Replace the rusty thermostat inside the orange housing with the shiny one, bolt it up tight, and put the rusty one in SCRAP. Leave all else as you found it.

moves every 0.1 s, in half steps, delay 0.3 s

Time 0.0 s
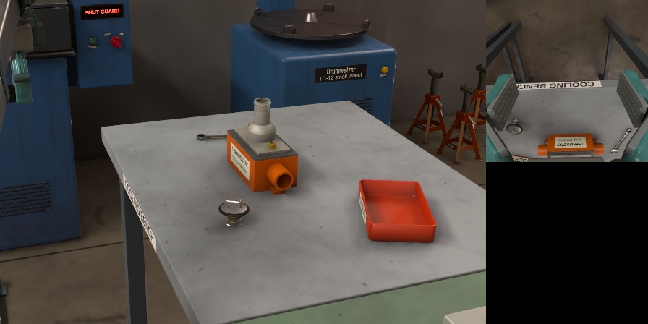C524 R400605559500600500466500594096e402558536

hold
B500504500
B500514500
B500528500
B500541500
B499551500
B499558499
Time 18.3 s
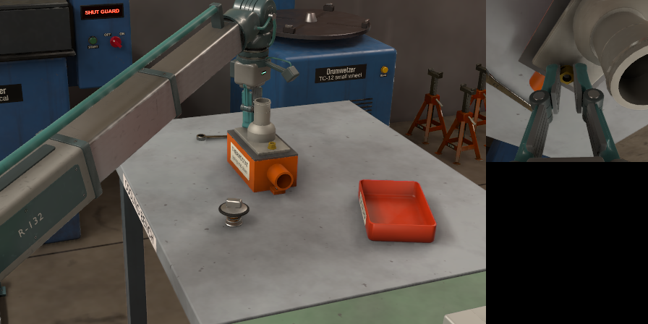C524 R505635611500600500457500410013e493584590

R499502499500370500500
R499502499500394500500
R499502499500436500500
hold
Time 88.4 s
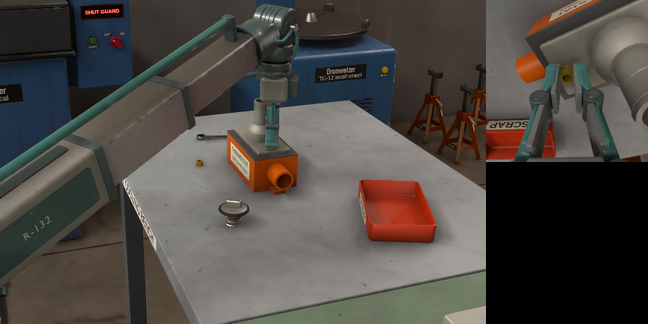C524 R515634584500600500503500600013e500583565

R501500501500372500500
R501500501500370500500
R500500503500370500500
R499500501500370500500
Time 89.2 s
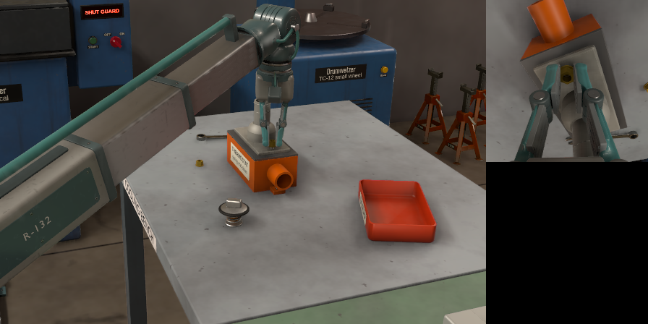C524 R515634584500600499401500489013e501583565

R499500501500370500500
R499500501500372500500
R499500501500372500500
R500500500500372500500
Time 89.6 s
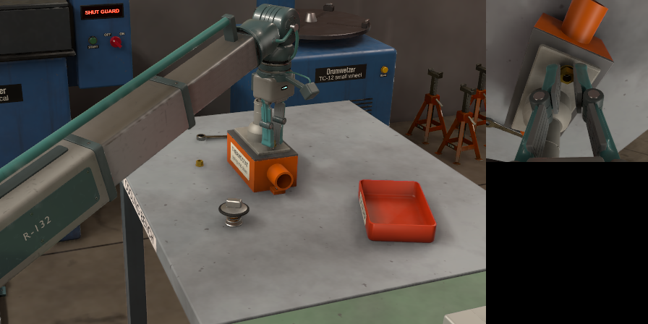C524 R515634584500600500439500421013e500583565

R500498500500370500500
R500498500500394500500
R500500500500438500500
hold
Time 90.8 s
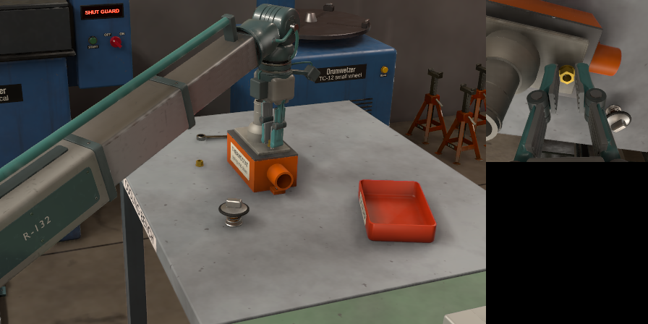C524 R515634584500600500558500419016e500583565

R500500500500586500500
R500500500500616500500
R500500500500626500500
R500500500500628500500
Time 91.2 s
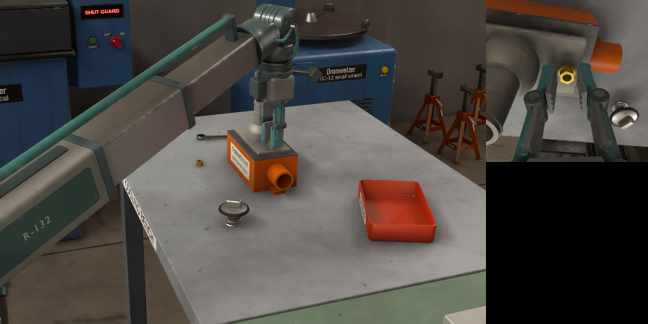C524 R515634584500600500545500411021e500583565

R500500500500630500500
R500500500500630500500
R500500500500630500500
R500500500500628500500
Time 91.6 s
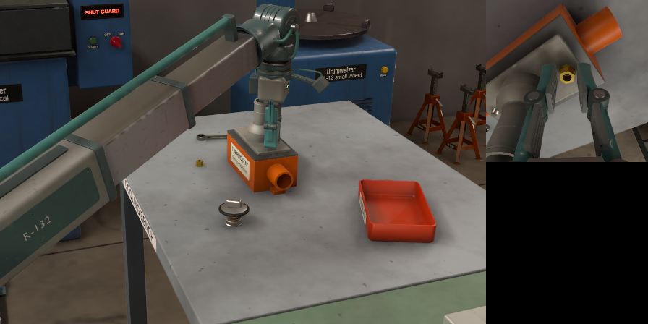C524 R515634584500600500470500405021e500583565

R500500500500628500500
R500500500500628500500
R500500500500630500500
R500500500500630500500
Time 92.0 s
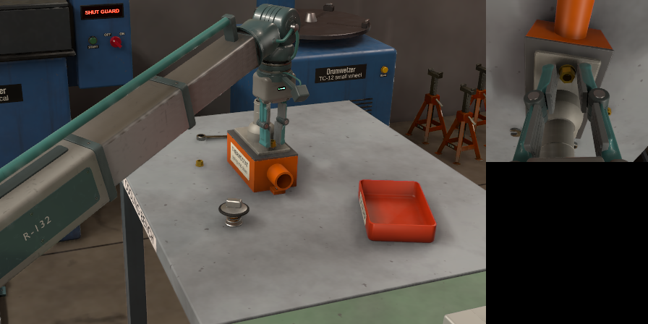C524 R515634584500600500410500456021e500583565

R500500500500630500500
R500500500500628500500
R500500500500628500500
R500500500500628500500
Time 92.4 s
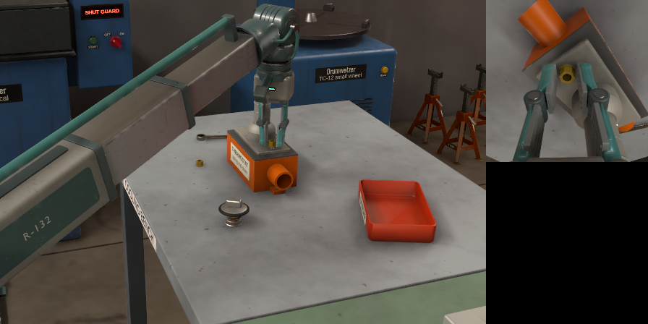C524 R515634584500600500406500534021e500583565

R500500500500630500500
R500500500500630500500
R500500500500630500500
R500500500500628500500
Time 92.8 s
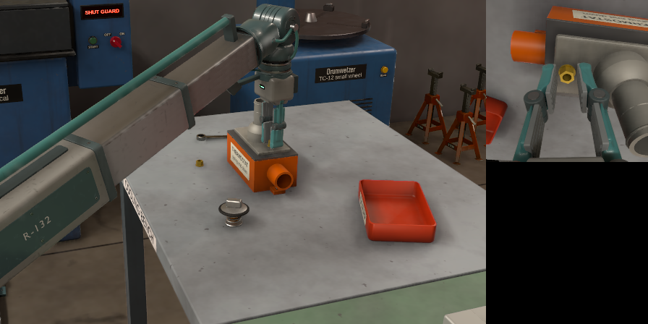C524 R515634584500600500450500587021e500583565

R500500500500628500500
R500500500500628500500
R500500500500630500500
R500500500500630500500
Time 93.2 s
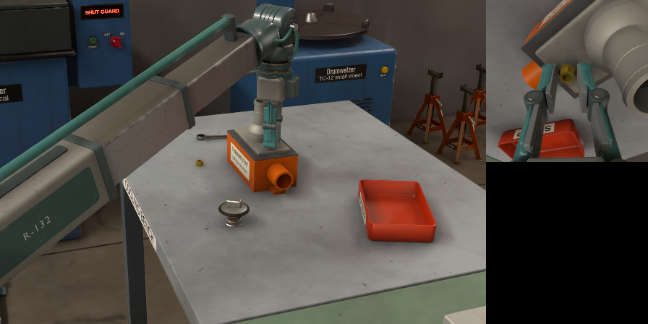C524 R515634584500600500538500593021e500583565

R500500500500622500500
R500500500500584500500
R500500500500542500500
hold
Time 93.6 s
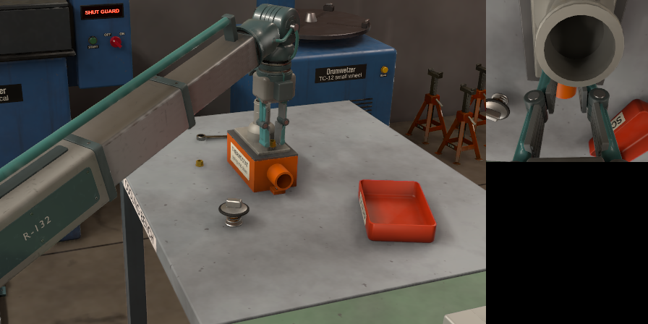C524 R515634584500600500593500537021e500583565

hold
hold
R500500500501500499479
hold
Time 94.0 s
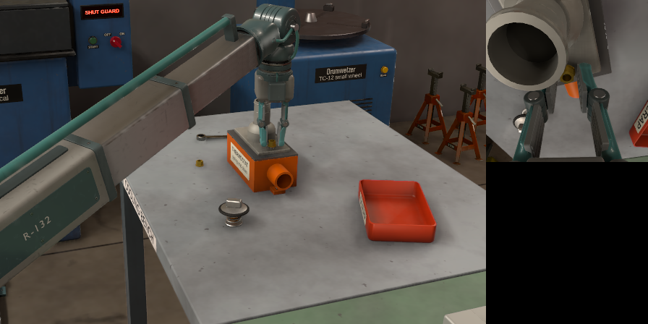C524 R515634584500600500600500510021e500583565

hold
hold
hold
hold
R500500500500492500500
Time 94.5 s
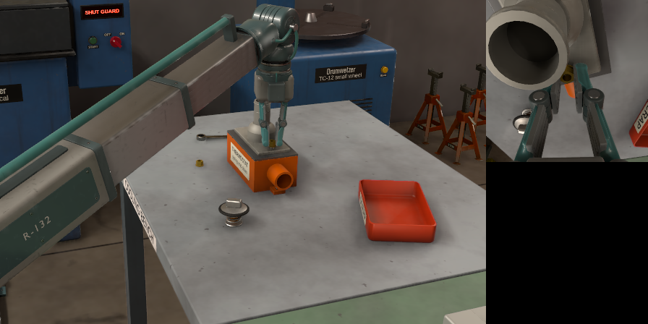C524 R515634584500600500600500510013e500583565

R500500500500454500500
R500498500499412501500
R500498500499384501500
R500498500500374500500
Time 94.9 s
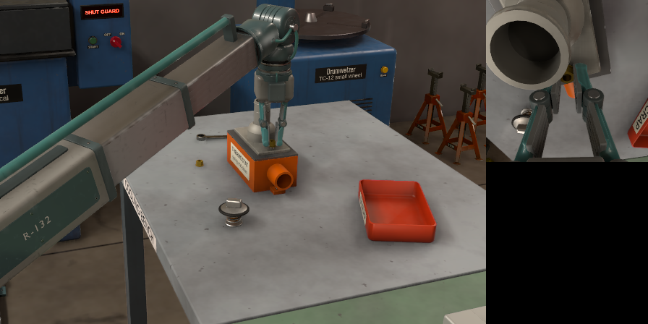C524 R515634584501600500599499513013e500583565

R500500500500372500500
R500500500500372500500
R500500500500372500500
R500500500500370500500
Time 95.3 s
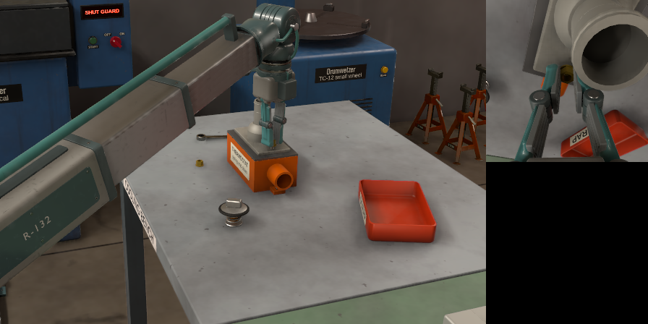C524 R515634584500600500567500574013e500583565

R500498500500370500500
R500498500500370500500
R500500500500372500500
R500500500500372500500
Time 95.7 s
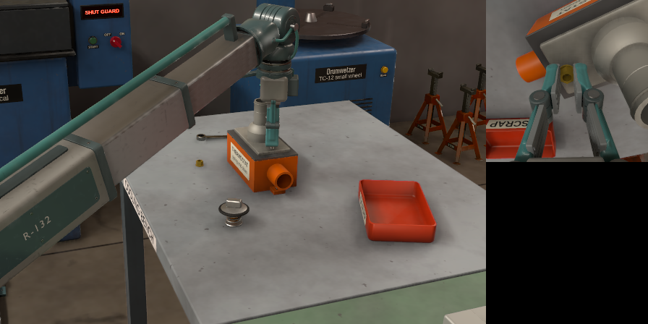C524 R515634584500600500493500600013e500583565

R500500500500372500500
R500498500500370500500
R500498500500370500500
R500500500500370500500
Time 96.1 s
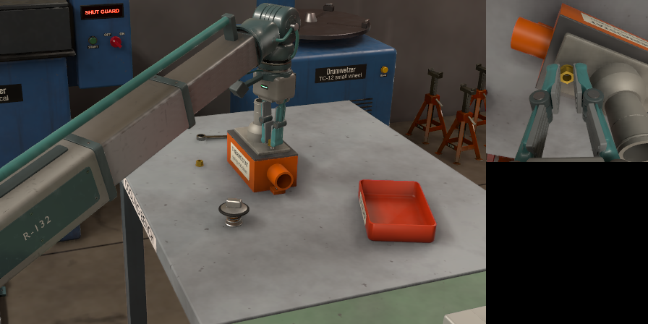C524 R515633584500600500423500564013e500583565

R500500500500372500500
R500500500500372500500
R500498500500372500500
R500498500500370500500
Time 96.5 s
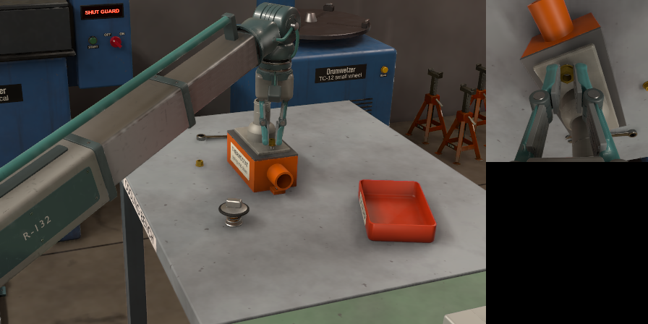C524 R515633584500600500401500489013e500583565

R500500500500370500500
R500500500500370500500
R500500500500372500500
R500500500500372500500
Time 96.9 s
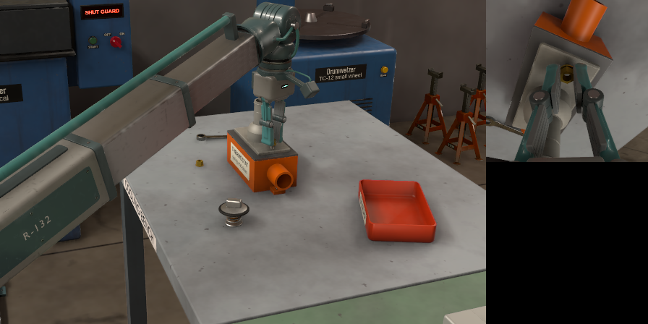C524 R515633584500600500439500421013e501583565

R500500500500372500500
R500500500500378500500
R500498500500414500500
hold
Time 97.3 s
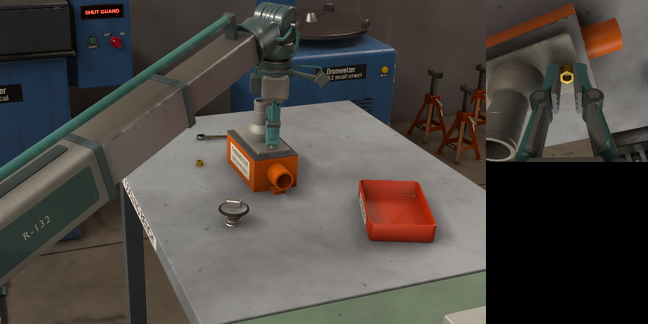C524 R515633584500600500515500401013e500583565

hold
hold
hold
R494480491500502500500
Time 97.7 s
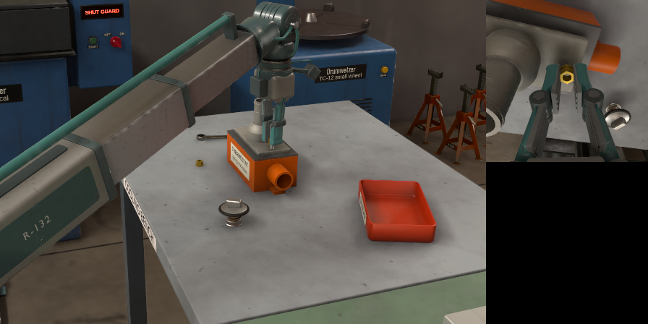C524 R515633584500600499558500419013e500582565

R489462480500506500500
R473464450500512500500
R461488424500516500500
R454528411500520500500
R455560415500522500500
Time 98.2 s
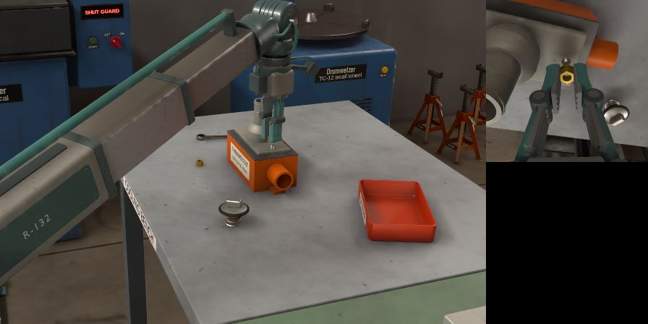C524 R514630583500600500558500418013e499580564

R463590432500522500500
R475606452500520500500
R485604473500518500500
R493590487500514500500
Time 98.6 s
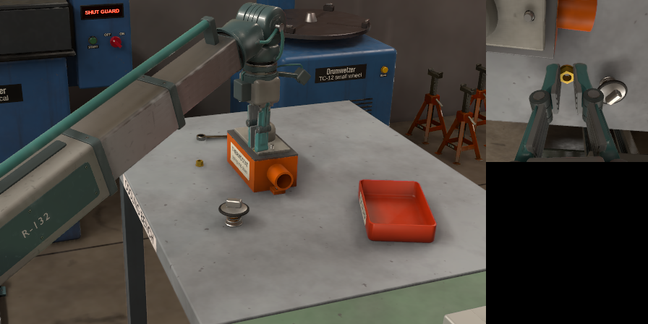C524 R508631570500600500549500413013e492583550

R497564494500510500500
R499542499
R500522500
hold
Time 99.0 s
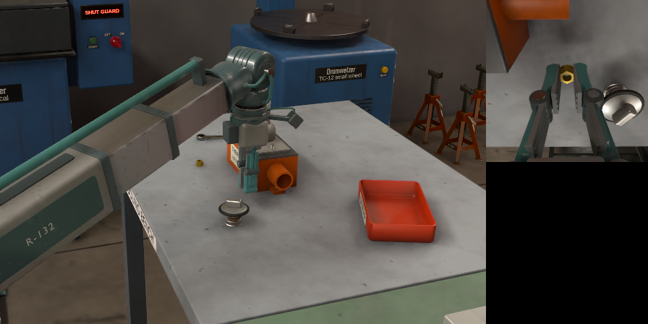C524 R503651562500600500537500407013e488599543

hold
R500506500500500500540
hold
hold
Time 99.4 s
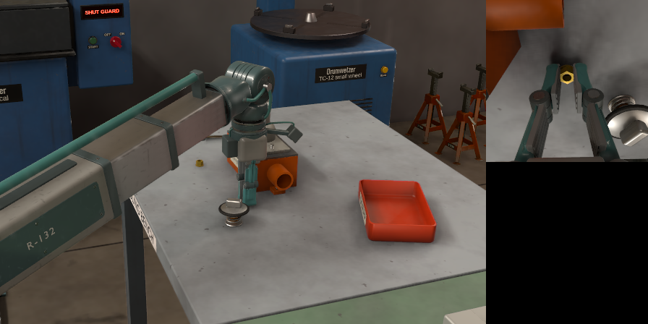C524 R503656562500600500535500406013e488603543

hold
hold
hold
hold
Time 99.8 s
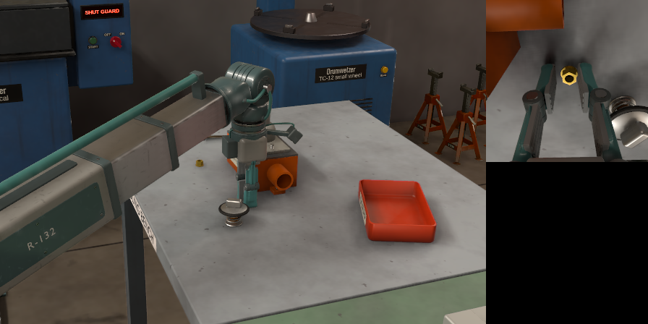C524 R503656562500600500535500406023e487603543

hold
R500494500
R500466500
R500432503
R501400510
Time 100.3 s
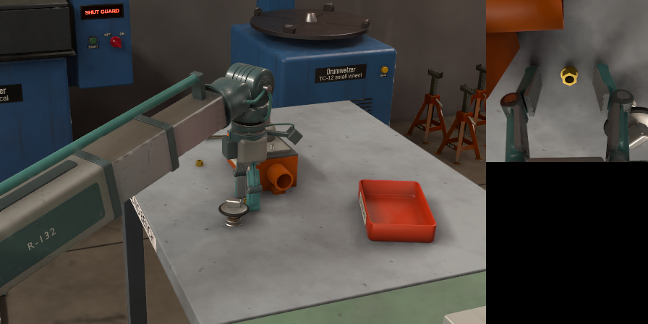C524 R503656562500600500535500406053e487604542

R503386520
R507382533
R508384545
R511390559
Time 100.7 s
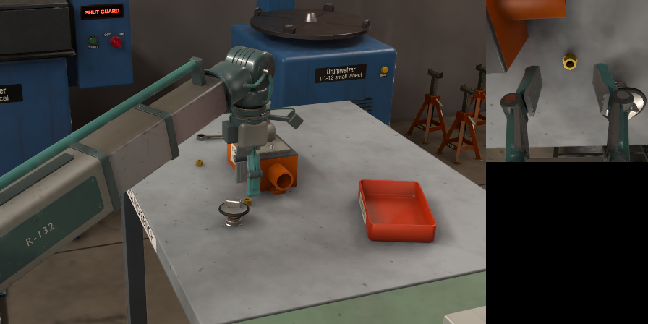C524 R503646562500600500535500406053e488595543

R514398574
R517412588
R519428599
R519452605
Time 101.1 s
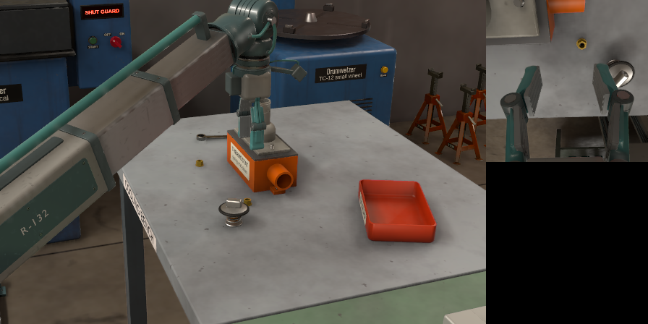C524 R504625570500600500535500406053e490576551

R518478603
R514516579
R508548551
R504570521
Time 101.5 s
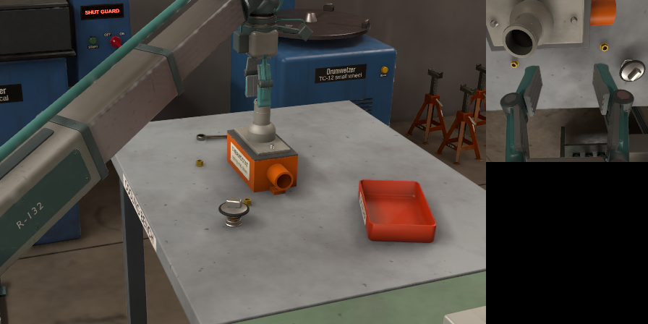C524 R508611587500600500535500406053e494563568

R501578507
R501564501
R500544500
R501520499
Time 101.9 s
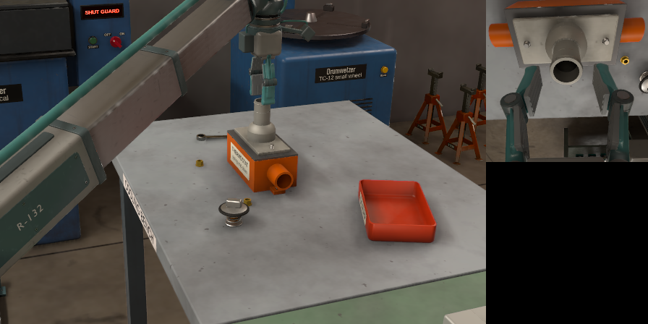C524 R510617598500600500535500406053e497568578

hold
R500502500
hold
hold
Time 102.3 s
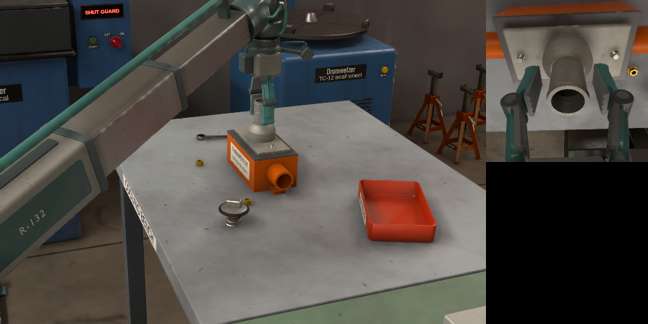C524 R510626598500600500535500406053e496576578

R500500500500500500460
R500500500500500500460
R500500500500500500460
R500500500500500500460
R500500500500500500460
hold
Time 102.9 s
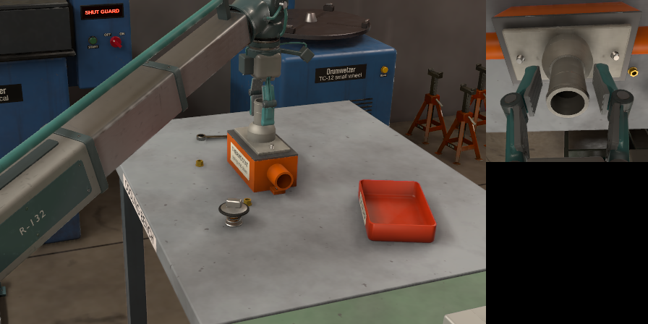C524 R510626598500600500535500406051e496577578

hold
hold
R500494500
R500484500
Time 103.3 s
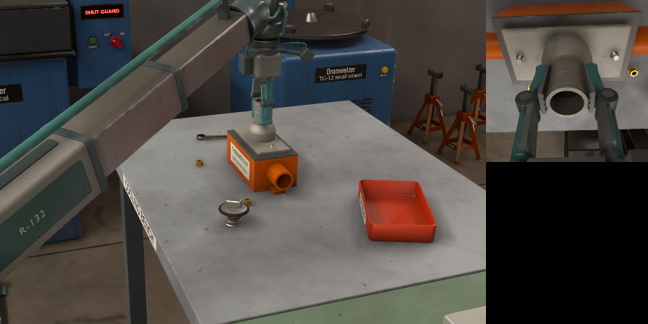C524 R510626598500600500535500406033e496577578

R499468499
R494448497500498500500
R477446489500494500500
R448460476500490500500
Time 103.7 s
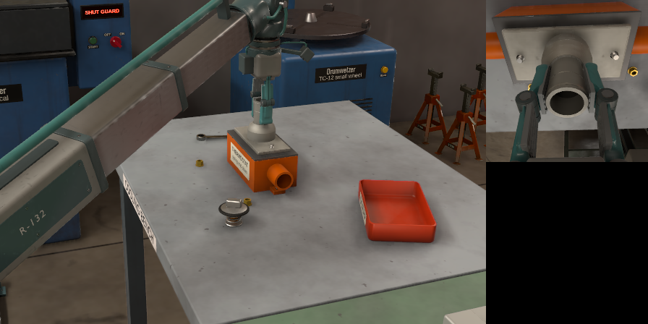C524 R510626598500600500535500406032e496576578

R418488460500488500500
R400514450500484500500
R391536447500482500500
R394552447500482500500
